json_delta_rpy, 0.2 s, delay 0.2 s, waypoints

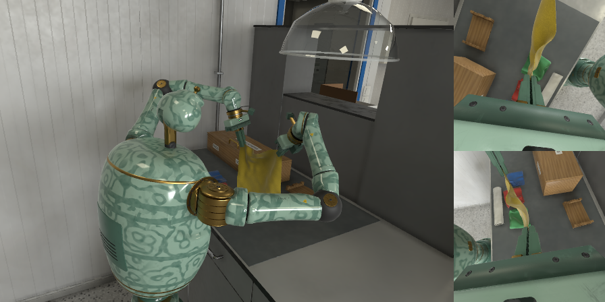R 495 -124 1222, 23 63 -74, 97 -21 12, 2. L 495 83 1200, 13 -31 -94, -99 -3 -13, 2. Base. Camera -452 -833 1644, 64 69 -34, 74 -67 5

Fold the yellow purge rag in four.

{"right": {"position": {"x": -0.4, "y": -10.5, "z": -11.3}, "rotation": {"roll": 2.9, "pitch": 0.8, "yaw": 5.6}, "grip": 0.03}, "left": {"position": {"x": 1.6, "y": 4.8, "z": 10.3}, "rotation": {"roll": 9.1, "pitch": -0.6, "yaw": 0.5}, "grip": 0.00}, "base": {"forward": 0.2, "left": 0.1, "turn_left": 0.0}}
